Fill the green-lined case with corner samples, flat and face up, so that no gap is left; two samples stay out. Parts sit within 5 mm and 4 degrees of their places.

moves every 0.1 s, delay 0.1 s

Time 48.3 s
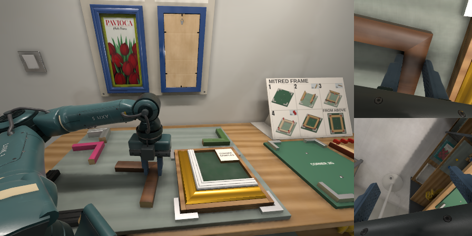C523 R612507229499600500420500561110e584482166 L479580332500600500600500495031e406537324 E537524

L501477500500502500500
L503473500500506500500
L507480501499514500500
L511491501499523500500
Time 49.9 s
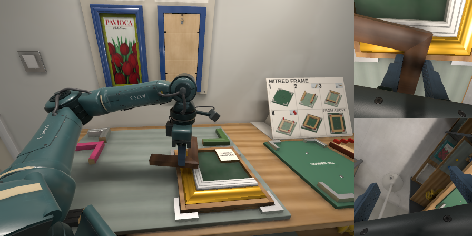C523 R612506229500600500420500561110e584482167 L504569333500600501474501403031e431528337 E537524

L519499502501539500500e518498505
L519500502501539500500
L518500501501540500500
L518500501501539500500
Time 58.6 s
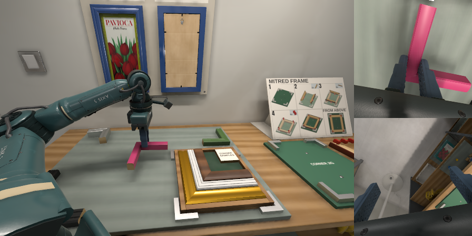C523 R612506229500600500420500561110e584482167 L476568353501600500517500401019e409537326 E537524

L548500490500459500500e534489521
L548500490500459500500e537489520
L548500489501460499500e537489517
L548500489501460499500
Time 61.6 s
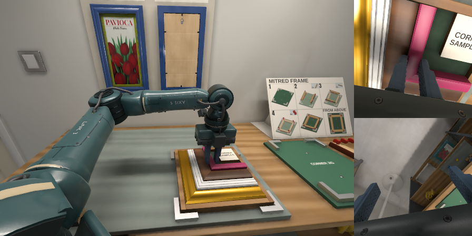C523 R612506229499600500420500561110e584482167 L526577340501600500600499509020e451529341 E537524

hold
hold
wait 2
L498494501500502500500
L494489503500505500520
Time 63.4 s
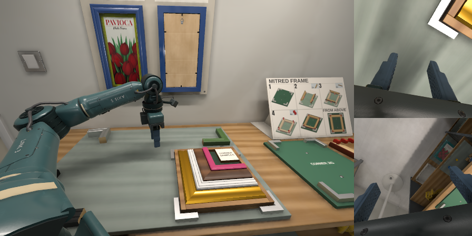C523 R612506229499600500420499561110e584482167 L472572365500600500519500402048e408539326 E537524

L450500523500540501500
L449500523500541500500
L449500523500541500500
L449500524500540500500
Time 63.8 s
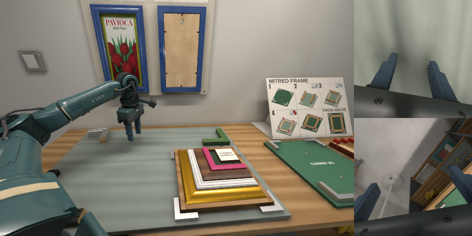C523 R612506229499600500420499561110e584482167 L449572375501600500459500409048e401541321 E537524

L450501524500540500500
L450500523500540500500
L453500522501538500500
L458500520501534500500
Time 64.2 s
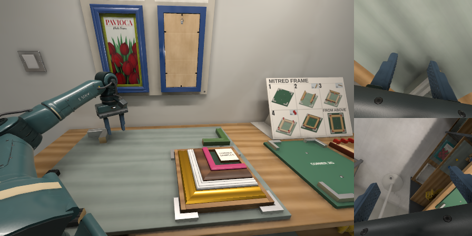C523 R612506229499600500420500561110e584482167 L426572386501600499415500447048e400541319 E537524

L470500515500525501500
L482499509500516501500
L493499505501508501500
hold
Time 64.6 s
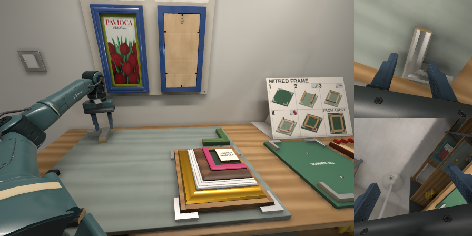C523 R612506229499600500420500561110e584482167 L415572391501600499403500478048e402540321 E537524

hold
L501500500500500500500
L500501500
L500504500
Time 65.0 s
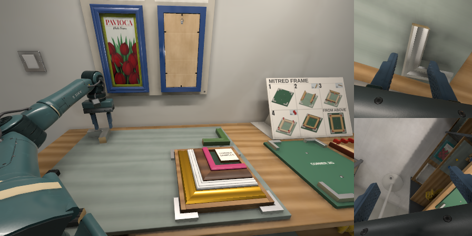C523 R612506229499600500420500561110e584482167 L415572391500600499402500479048e402540321 E537524

L500508500
L500510501
L500511501501500500489
L500509500
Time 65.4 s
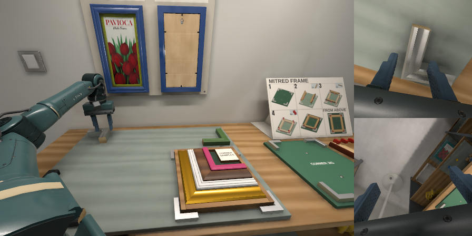C523 R612506229499600500420500561110e584482167 L415576392500600500402500479048e401541320 E537524

L499506499
hold
hold
L501500500500500500479
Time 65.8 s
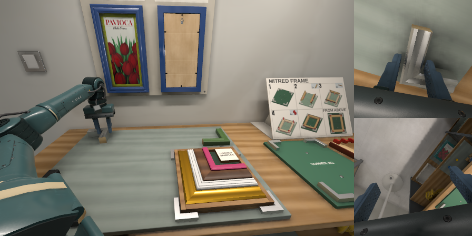C523 R612506229499600500420500561110e584482167 L414578391500600500402500479037e400541319 E537524

hold
hold
hold
hold
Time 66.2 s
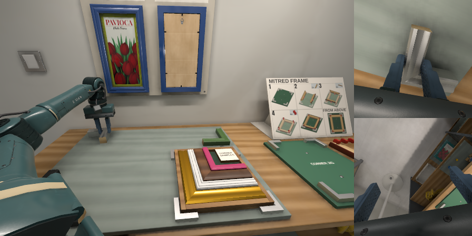C523 R612506229499600500420500561110e584482167 L415578391500600500402500479027e400541319 E537524

hold
L500492500
L500484500
L503477499500498500500
L507473498500494500500
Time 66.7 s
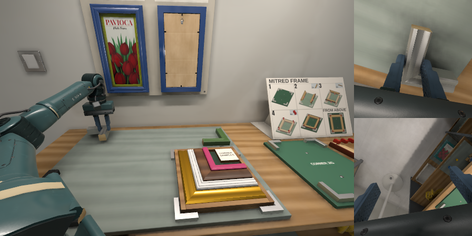C523 R612506229499600500420500561110e584482167 L415572391500600500403500477027e401541321 E537524

L519480493500486500500
L531490489500477500500
L542496485500469500500
L550499482500463500500
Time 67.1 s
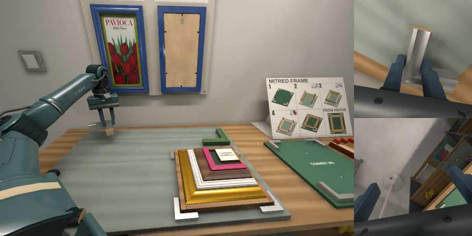C523 R612506229500600500420500561110e584482167 L428566387500600501415500447027e402540321 E537524

L553500480499461500500
L554501480499461499500
L555500480500460499500
L554500480500460500500
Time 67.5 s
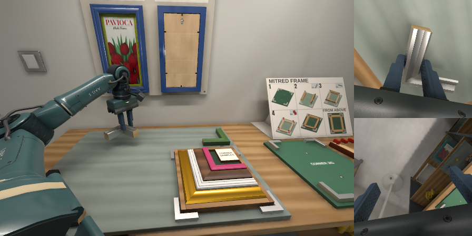C523 R612506229500600500420500561110e584482167 L451566378500600500460500409027e406540325 E537524

L554500480500460500500e518495513
L554500480500460499500e521492514
L554499481501459499500
L553500481501460499500
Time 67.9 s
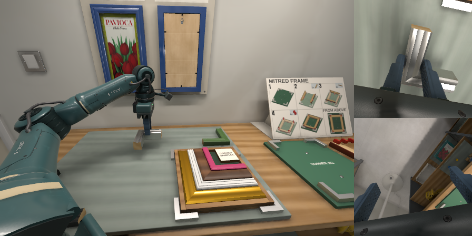C523 R612506229500600500420500561110e584482167 L475566369500600501519501402027e416537331 E537524

L554500481500460499500
L553500481500460499500
L554500480500460499500
L553500480500460499500e540492512
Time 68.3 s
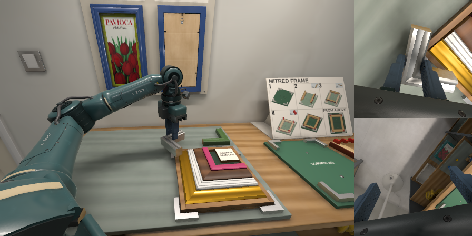C523 R612506229500600500420500561110e584482167 L499566360500600501571500430027e431535338 E537524

L554500481500459499500e539484508
L553500481500460499500e543484506
L549500482500463499500e542490504
L544502484500467499500e539494502
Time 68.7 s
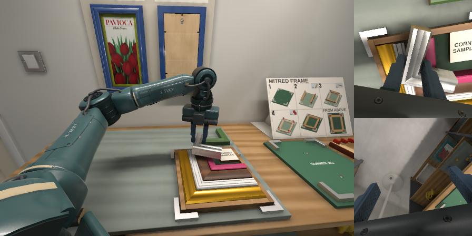C523 R612506229500600500420500561110e584482167 L522566351501600501598500482027e450530341 E537524

L532503489500475499500e528496500
L519504493500485499500
L509502497500493499500
hold
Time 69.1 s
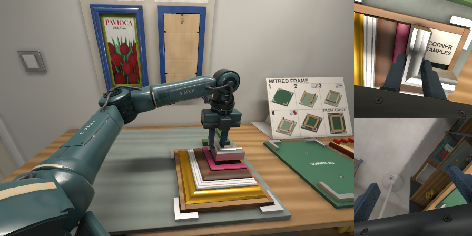C523 R612506229499600500420500561110e584482167 L532568348501600501600499508027e458529341 E537524

hold
hold
L499503499
L500506499
L500508500
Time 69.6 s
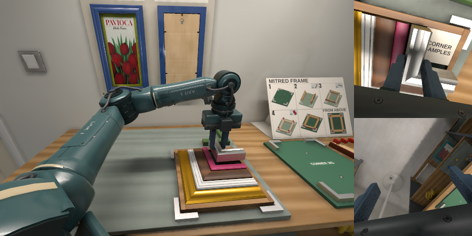C523 R612506229499600500420500561110e584482167 L532569348501600501600498508027e458530341 E537524

L499509499
L498506498
L498503498
L498505499
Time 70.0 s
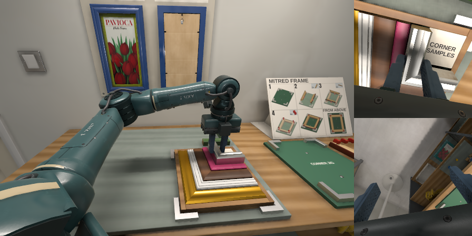C523 R612506229499600500420500561110e584482167 L532572347501600501600499508027e457531341 E537524

L499509500499500501500
L501509500
L502507501
L501504501
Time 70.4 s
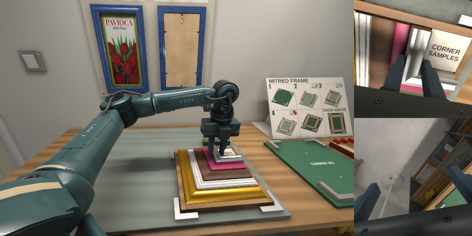C523 R612506229499600500420500561110e584482167 L532576347500600500600500508027e458533341 E537524

hold
hold
L500500500500500500510
L500500500499500500509
hold
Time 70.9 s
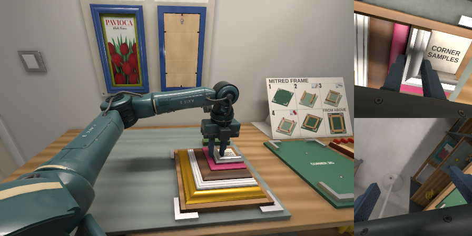C523 R612506229499600500420500561110e584482167 L532576347500600500600500508034e458533341 E537524

hold
hold
hold
L499490500
L496479499501500500524
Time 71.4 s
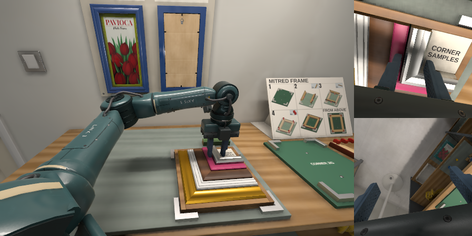C523 R612506229499600500420500561110e584482167 L532574347500600499600500508036e458532341 E537524

L488467498
L476459497e482479496
L462456494e467472492
L451459492e457469487
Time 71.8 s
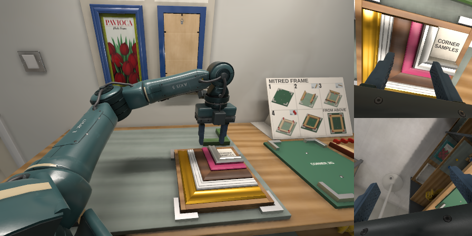C523 R612506229499600500420500561110e584482167 L522558346501600501600499508060e449523339 E537524

L449470492499500501500e454478485
L454483492e459493488
L466493494
L479498497
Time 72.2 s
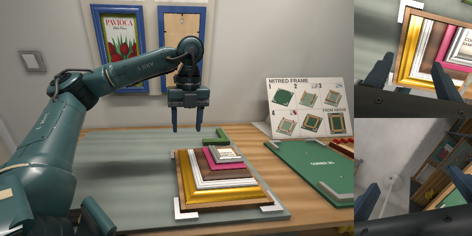C523 R612506229499600500420500561110e584482167 L502548343500600500600500508060e432518334 E537524

L490500499
hold
hold
hold
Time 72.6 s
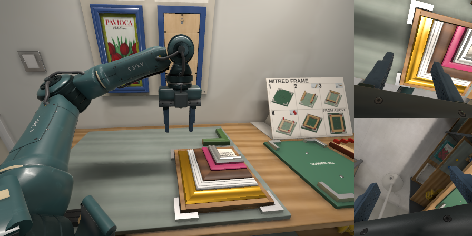C523 R612506229499600500420500561110e584482167 L500548342500600500600500508060e429519334 E537524

hold
hold
hold
hold
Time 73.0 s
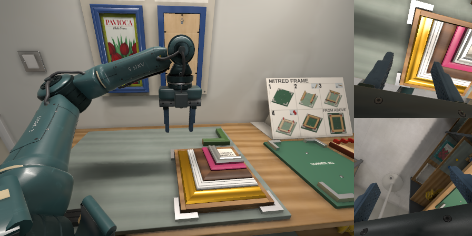C523 R612506229499600500420500561110e584482167 L500548342500600500600500508060e429519334 E537524

hold
hold
hold
hold
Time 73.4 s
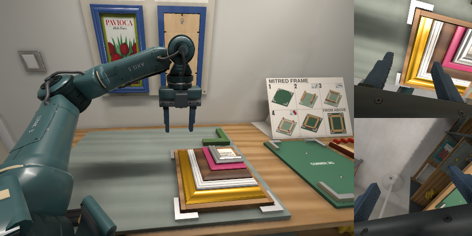C523 R612506229499600500420500561110e584482167 L500548342500600500600500508060e429519334 E537524

done
